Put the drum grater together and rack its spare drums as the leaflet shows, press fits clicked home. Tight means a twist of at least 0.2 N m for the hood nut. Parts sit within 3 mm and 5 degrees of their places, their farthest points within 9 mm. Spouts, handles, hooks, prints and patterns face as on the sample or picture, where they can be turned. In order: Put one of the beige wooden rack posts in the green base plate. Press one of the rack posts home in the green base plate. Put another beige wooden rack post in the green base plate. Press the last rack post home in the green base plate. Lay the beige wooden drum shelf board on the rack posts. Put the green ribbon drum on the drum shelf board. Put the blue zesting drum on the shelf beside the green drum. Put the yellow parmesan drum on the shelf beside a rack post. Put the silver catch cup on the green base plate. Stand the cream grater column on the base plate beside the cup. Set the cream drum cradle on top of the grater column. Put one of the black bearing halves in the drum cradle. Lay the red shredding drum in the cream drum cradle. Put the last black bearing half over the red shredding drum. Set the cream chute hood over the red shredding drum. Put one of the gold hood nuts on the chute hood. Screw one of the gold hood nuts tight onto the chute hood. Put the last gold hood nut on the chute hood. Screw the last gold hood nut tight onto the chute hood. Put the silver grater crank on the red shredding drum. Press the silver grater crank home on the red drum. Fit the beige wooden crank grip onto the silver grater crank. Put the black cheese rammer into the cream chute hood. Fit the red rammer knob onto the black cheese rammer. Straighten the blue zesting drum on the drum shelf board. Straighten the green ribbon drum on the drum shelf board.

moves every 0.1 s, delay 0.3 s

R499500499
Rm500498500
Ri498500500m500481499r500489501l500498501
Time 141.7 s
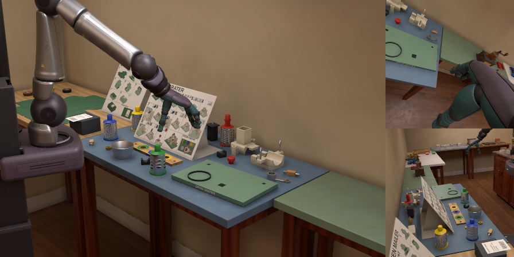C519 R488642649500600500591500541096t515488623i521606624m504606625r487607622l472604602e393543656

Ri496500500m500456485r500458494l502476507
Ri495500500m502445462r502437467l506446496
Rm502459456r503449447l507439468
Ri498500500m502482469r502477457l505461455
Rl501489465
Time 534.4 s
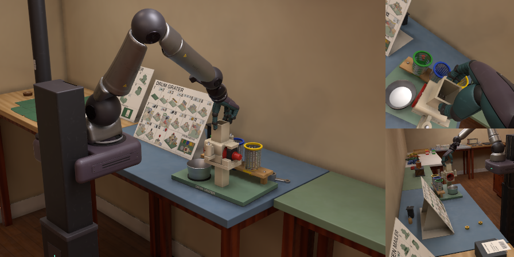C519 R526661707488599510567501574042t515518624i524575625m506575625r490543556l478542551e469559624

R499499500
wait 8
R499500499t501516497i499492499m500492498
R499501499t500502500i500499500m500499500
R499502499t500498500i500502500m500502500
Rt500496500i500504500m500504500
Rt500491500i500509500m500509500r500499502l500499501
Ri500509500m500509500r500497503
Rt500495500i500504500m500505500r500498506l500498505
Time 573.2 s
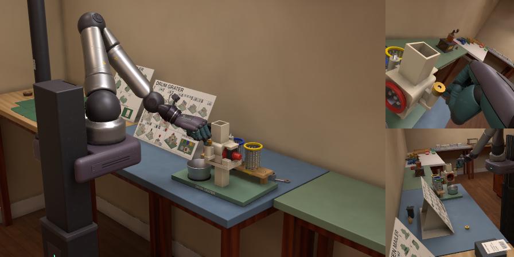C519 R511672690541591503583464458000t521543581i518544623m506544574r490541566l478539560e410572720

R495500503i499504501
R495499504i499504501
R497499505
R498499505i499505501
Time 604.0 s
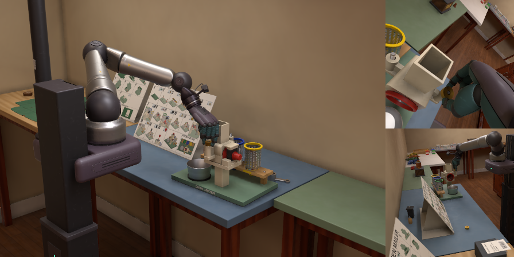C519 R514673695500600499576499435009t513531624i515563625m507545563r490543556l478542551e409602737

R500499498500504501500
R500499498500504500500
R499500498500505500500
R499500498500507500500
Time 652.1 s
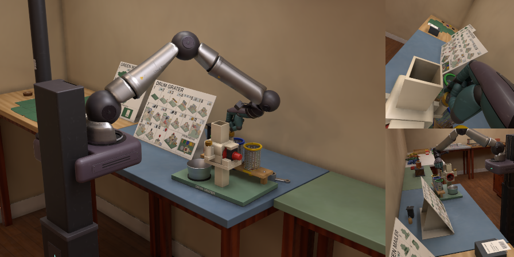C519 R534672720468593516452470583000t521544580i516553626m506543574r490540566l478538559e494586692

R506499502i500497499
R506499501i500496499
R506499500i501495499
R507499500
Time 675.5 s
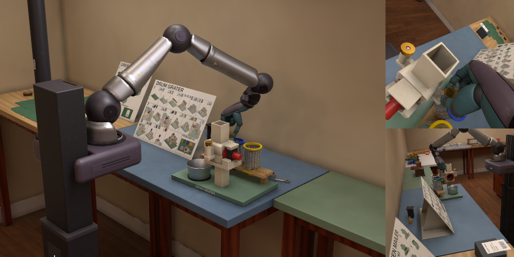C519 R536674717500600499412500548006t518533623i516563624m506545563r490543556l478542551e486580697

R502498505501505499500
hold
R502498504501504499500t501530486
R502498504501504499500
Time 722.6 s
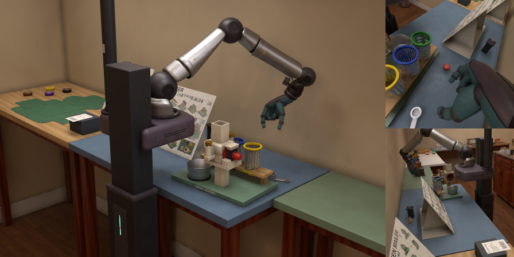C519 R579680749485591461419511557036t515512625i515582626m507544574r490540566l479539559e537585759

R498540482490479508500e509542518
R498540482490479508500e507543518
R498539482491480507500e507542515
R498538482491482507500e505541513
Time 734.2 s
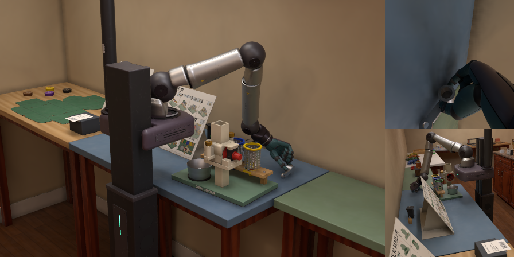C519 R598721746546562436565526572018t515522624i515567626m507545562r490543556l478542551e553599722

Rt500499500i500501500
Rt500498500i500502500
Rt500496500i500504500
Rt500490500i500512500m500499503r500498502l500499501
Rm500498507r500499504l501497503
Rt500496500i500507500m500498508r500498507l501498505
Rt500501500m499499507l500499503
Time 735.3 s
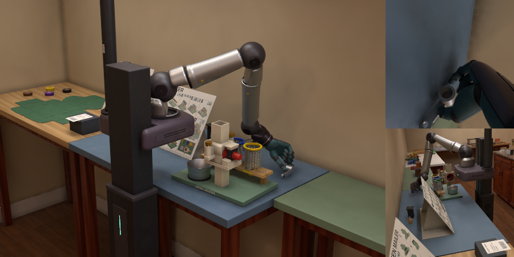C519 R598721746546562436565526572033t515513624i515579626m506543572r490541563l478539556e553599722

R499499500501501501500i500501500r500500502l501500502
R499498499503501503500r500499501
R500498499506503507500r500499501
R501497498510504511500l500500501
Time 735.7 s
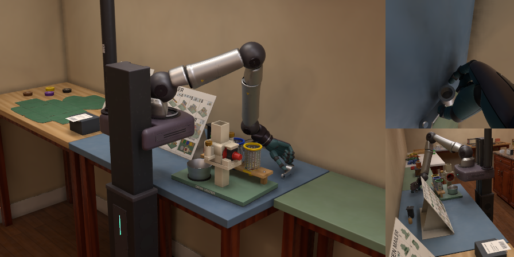C519 R598721746546562436565526572033t515514624i515579625m506544574r490541565l478539558e553599722

R502497498513506515500
R502497497515506517500i500500501
R502497497516506518500e492485480
R502498496517507518500
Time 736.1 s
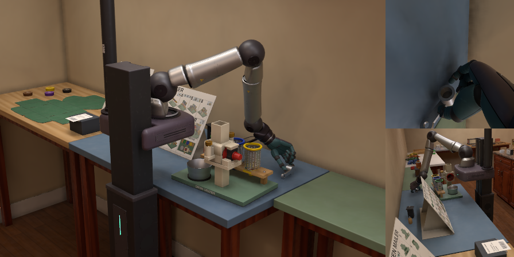C519 R598721746536572441565526571033t515514624i515580625m506544574r490540566l479539559e552595718

R501499496517507518500i501500500
R500500496516506517500i502499500
R501501497514506515500e492482546
R501501498512505513500e490484576
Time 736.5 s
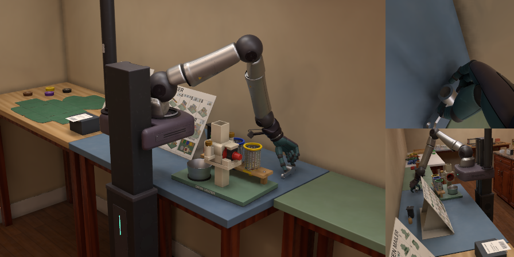C519 R599720746516587453565526571033t515514624i514580625m506544574r490540566l479539560e549590713

R501500499510504511500
R500499499509503510500i503499501
R500499498509504511500i502501501e496507547
R501499496511505514500
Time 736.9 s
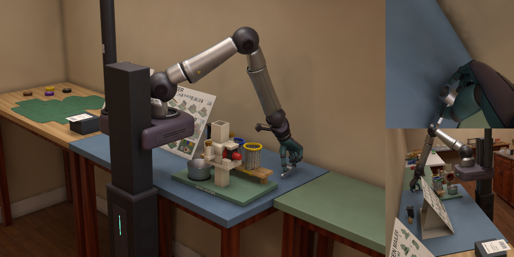C519 R599720745500594467566525571032t515514624i514578625m506544574r490540566l479539560e546585729

R501500495513506516500
R501500495515506518500i500502500
R501500495516506518500
R501500495516506518500
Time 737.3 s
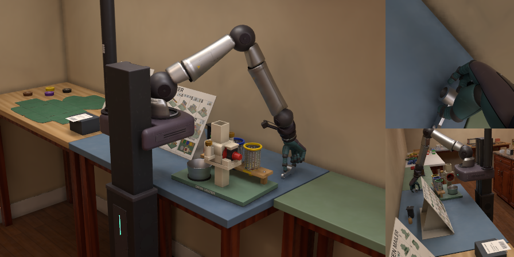C519 R599720745486597480566525571032t515514624i516578626m506544574r490540566l479539560e546588740

R501500496514506516500i499501499
R501500497511505513500i499500499
R500500497507503508500
R499499498504502504500
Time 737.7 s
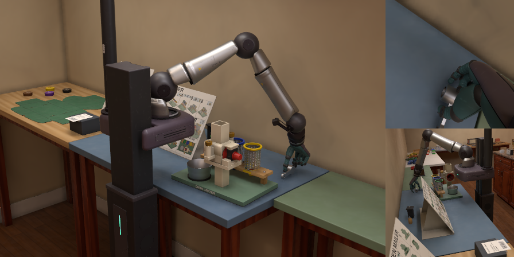C519 R599720745466594498566525571033t515514624i516580626m506544574r490540566l479539560e550595736

R499499499
hold
hold
hold
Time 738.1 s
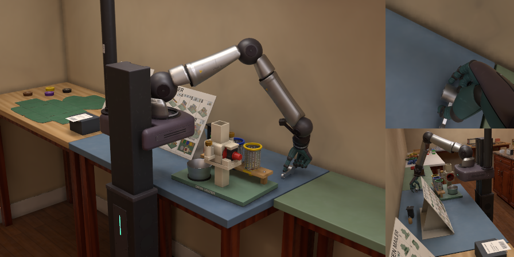C519 R599720744459591506566525571033t515514624i515580625m506544574r490540566l479539560e552598734

hold
R499500501
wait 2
Rt500505500i500495501
hold
Rt500505500i500495500
Rt500504500i500494500
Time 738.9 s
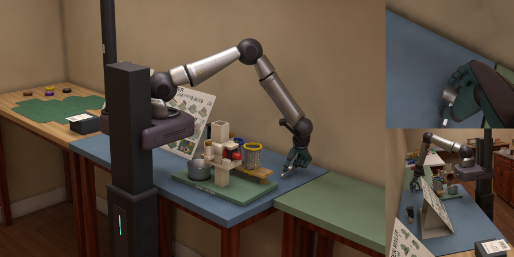C519 R599720745459591506566525571033t515514624i515579625m506544574r490540566l479539560e552598734

Rt500504500i499494500
Rt500504500
Rt500505500i500493500
Rt500505500i500493500
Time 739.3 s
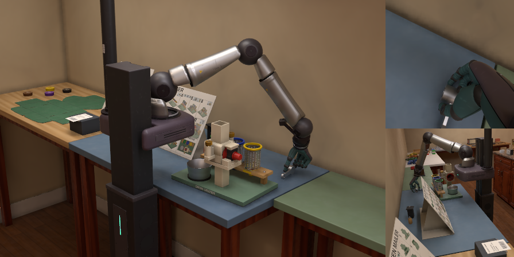C519 R599721745459591506566525571023t515520625i515573626m506544574r490540566l479539560e552598734

Rt501504499i501494499
Rt501512497i502488496m500500498r500501498l500500498
Rt502520495i503481494m500500497r500500497l501500497
Rt502521494i503480493m500500497r500500497
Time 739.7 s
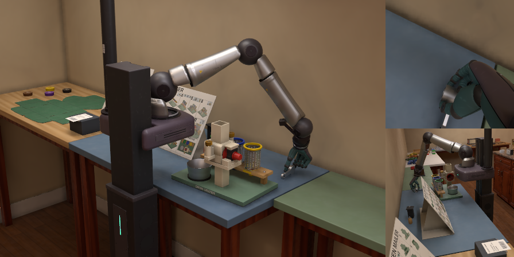C519 R599720745459591506566525571019t515522625i515569626m506544574r490540566l479539560e552598734

Rt502522494i503480494m500500497r500500497l501501497
Rm500500497r500500497
R499497500m500500497r500500497l500500498
R499493500i502479493m500500497r500500497l500500498
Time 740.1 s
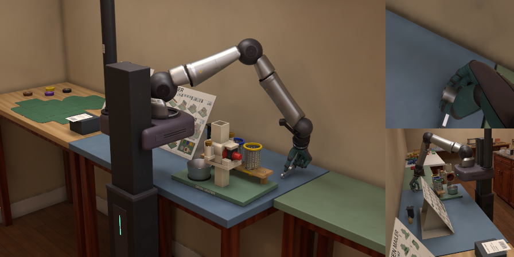C519 R599721745459591506566525571017t515523624i515567625m506544571r490540563l479539557e552598734

R499486499501500499500
R500475497503500498500m500500497r500501497l500501498
R502463495506500495500e490475491
R505452491509500492500t502521495m500500497l500501498
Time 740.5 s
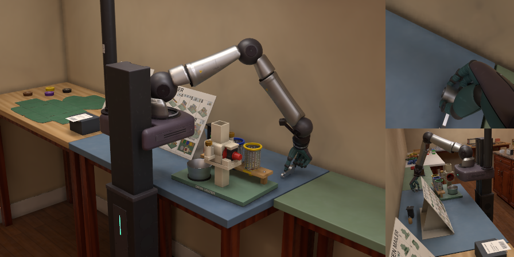C519 R599720745459591506566525571017t515524624i515568625m506544567r490540560l479540554e552597734

R507444488512500488500m500501498r499501499
R508439485515500486500
R509437484517500485500
R509437483518500484500m500501499r500501499l500501499
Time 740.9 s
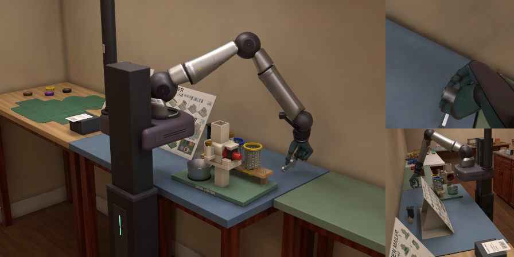C519 R601708743465593512567516572017t515523624i515568625m506544564r490541557l478541552e548587729

R509437484518500484500e481475467
R509437484518500484500e481479470
R509437484518500484500e482482473
R510437484518500484500
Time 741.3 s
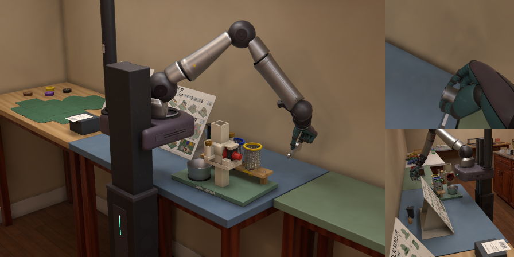C519 R605688739481594529568491573018t515523625i515567625m506545563r490542556l478542551e541577716

R509438484518500484500
R509438484518500484500
R509440484518500485500
R508445485517500486500
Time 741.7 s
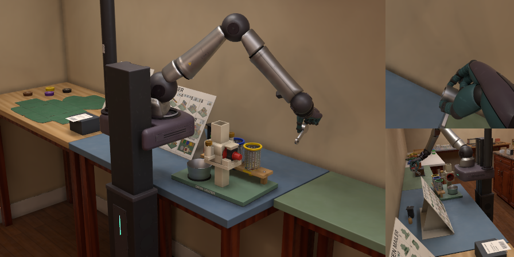C519 R609667735498588548564465568018t515523625i515567625m506546562r490542556l478542550e535571708

R507454488514500488500
R504466492510500491500
R502478495507500494500
hold
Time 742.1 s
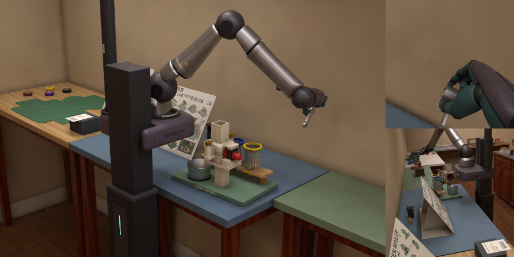C519 R613648730512576564556442559018t515523625i515567625m506546562r490542556l478542550e531569701

hold
hold
Rt501521494r500501500
hold
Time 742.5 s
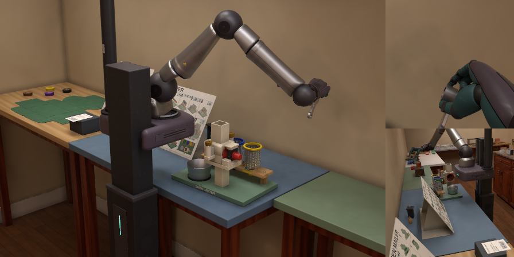C519 R614641729517570569552434554018t515523625i515567625m506546562r490542556l478542550e530569699

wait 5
B498501500
B491503500
B480506500
B469509500
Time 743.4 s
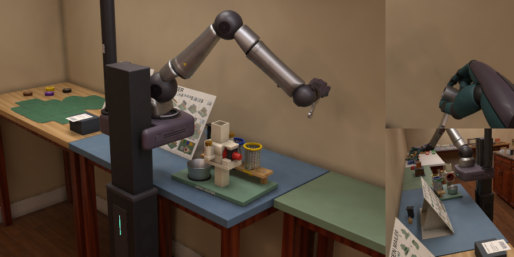C519 R614641729517570569552434554018t515523624i515567625m506546562r490543556l478542550e530569699

R495497498 B458512499
B450515499
B443517500
B439519500
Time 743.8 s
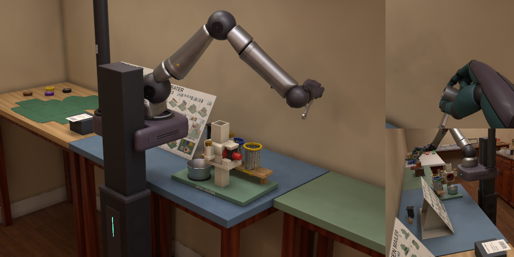C519 R603641723517570569552434554018t515523624i515567625m506546562r490543556l478542550e518568693

B435520499
B434520499
B435519500
B438518500
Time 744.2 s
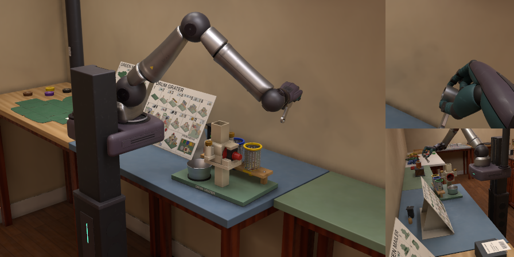C519 R579641711517570569552434554018t515523624i515567625m506546562r490543556l478542550e495568681

B443517499
B450516499
B458513499
B467510500
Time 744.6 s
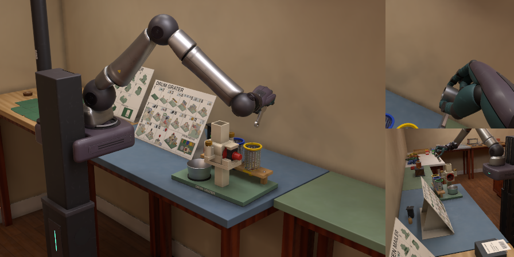C519 R555641698517570569552434554018t515523624i515567625m506546562r490543556l478542550e471569668

B478506500
B489503500
hold
hold
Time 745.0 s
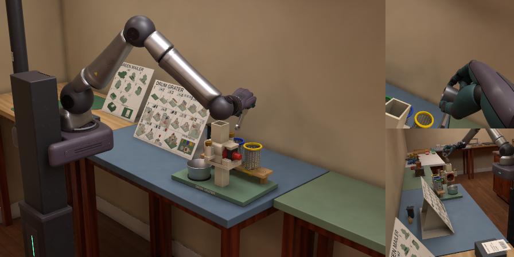C519 R541640690517570569552434554018t515523624i515567625m506546562r490543556l478542550e457568661

hold
hold
hold
R499505498501500498500
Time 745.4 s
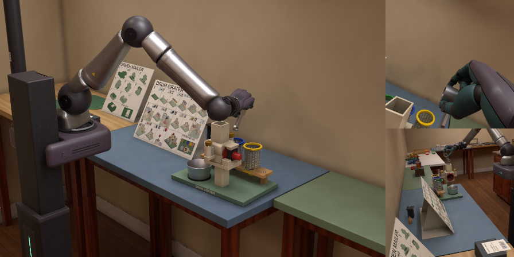C519 R541641691517570569552434554018t515523624i515567625m506546562r490543556l478542550e457569661

R501513497503500497500t500521494
R503528494507500494500
R505542492510500491500
R507555489513501488500
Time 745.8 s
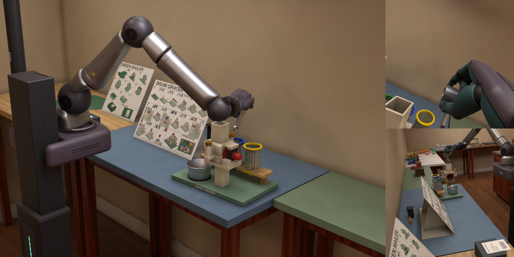C519 R541642690518569570551433553018t515523624i515567625m506546562r490543556l478542550e457570660

R509562487514501487500
R509565487515501486500
R509566487516501486500
R507563490515501486500
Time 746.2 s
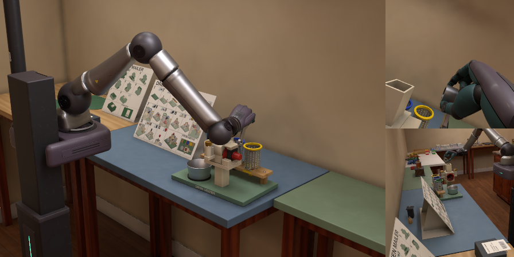C519 R544658687525557578543421544018t514523624i515567625m506546562r490543556l478542550e466586651

R504558492514501487500e515586488
R499544498510501490500
R494531503507500493500
R492516506
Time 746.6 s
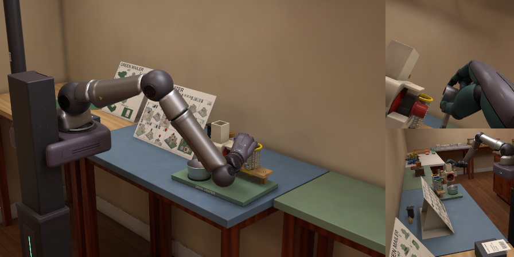C519 R547678684534539586530409529018t514523624i515567625m506546562r490543556l478542550e473614643

R492507506
hold
hold
R498499501
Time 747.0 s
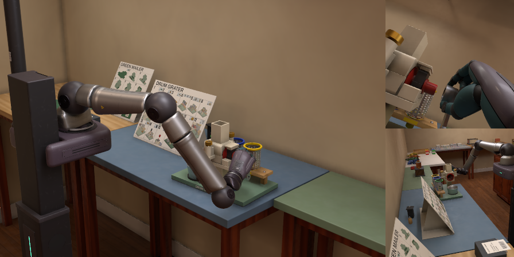C519 R546686685536531588524406523018t514523624i515567625m506546562r490543556l478542550e475625643

Rt503521494
hold
hold
hold
hold
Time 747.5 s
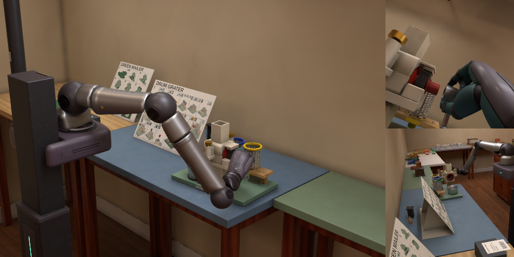C519 R545686685536531588524406523018t514523624i515567625m506546562r490543556l478542550e475625643

R499498500
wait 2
R498499502500501499500
R496499504501502497500
R495499505501503497500
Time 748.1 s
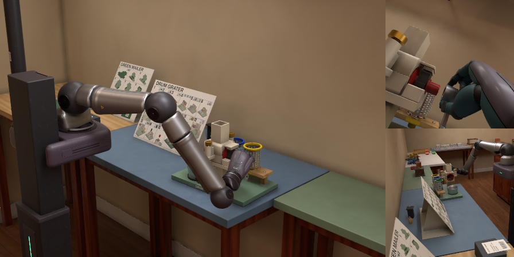C519 R546686685536531588524406523018t515523624i515567625m506546562r490543556l478542550e475625643

R494499505501502497500
hold
R497499502500501498500
hold
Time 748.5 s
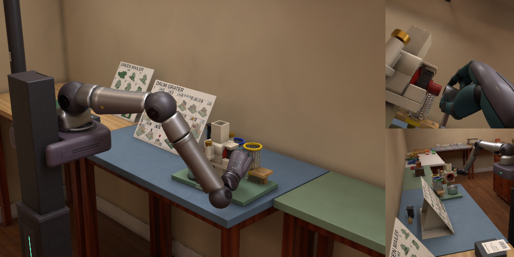C519 R545686687539529587522405522018t515523624i515567625m506546562r490543556l478542550e474624643

hold
R499499500500500500500
hold
R498499501
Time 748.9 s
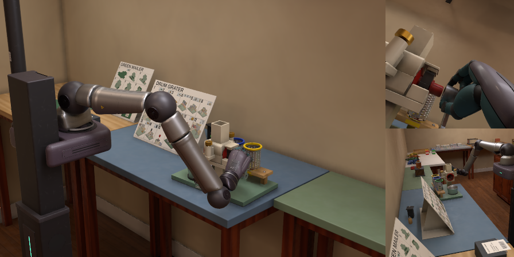C519 R544686687540529587521405522018t515523624i515567625m506546562r490543556l478542550e474624643

R497499502500499500500
R495499503
R494499504
R493499505500499500500
R493499505
R493499505
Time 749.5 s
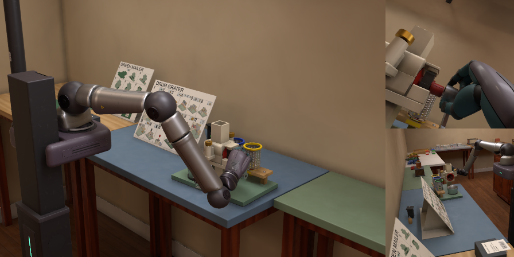C519 R544686688539529587521405522018t515523624i515567625m506546562r490543556l478542550e474624643

R492499506
R500499500
hold
hold
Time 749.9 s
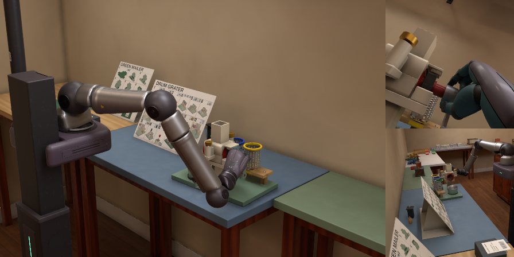C519 R543686689539529587521405522018t514524624i515568625m506546562r490543556l478542550e474623643

hold
hold
hold
R498499502
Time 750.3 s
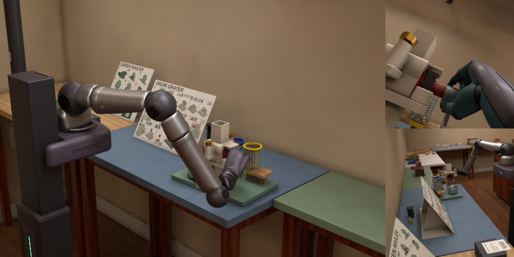C519 R543686689538529588521405522018t514523624i515567625m506546562r490543556l478542550e474623643

R496499503
R494499505i503480494
R493499506
R492500507
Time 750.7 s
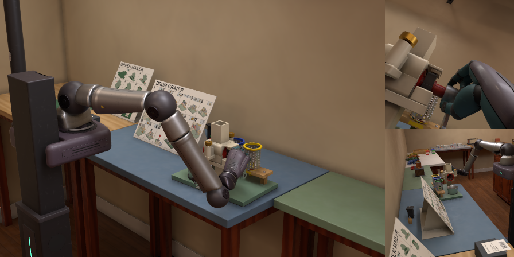C519 R543686689538529588521405522018t514523624i515567625m506546562r490543556l478542550e474623643

R498499501500500500500
hold
hold
Rt505521494
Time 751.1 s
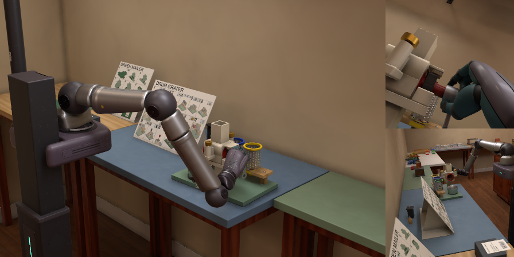C519 R542686689539529587521405522018t513524624i515568625m506546562r490543556l478542550e474622643

hold
hold
hold
R499500501500499500500
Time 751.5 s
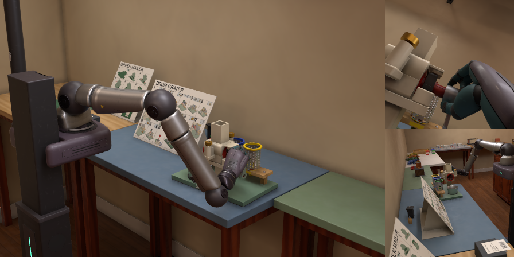C519 R542685689539529587521405522018t514524624i515568625m506546562r490543556l478542550e474623643

R500500500500498500500
R501500499500496501500
R502500497500492501500
R504500496500487501500
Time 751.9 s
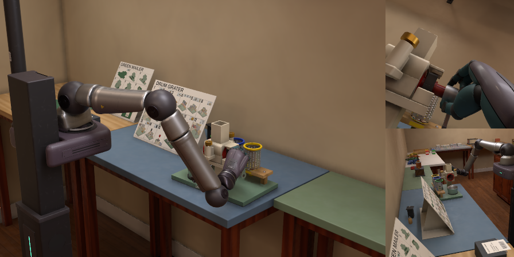C519 R543686689539529587521405522018t514524624i515568625m506546562r490543556l478542550e474623643

R504500496501486501500
R503499497501487501500
R501499498
hold
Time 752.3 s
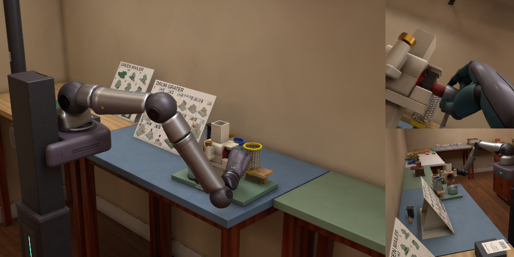C519 R543686688530529591520405524018t516524624i515568625m506546562r490543556l478542550e475628644

hold
hold
hold
hold
